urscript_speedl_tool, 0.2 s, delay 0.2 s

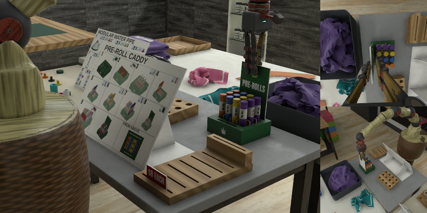R 297 387 1408, 0 100 0, -79 0 -61, 16. Base. Camera 598, 0 35 94, 100 0 0

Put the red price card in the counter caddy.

speedl(in_tool([0.002, 0.005, -0.103, -0.01, 0.01, -0.04]), a=5)
rq_move(216)
set_base([0.000, 0.000, 0.00])
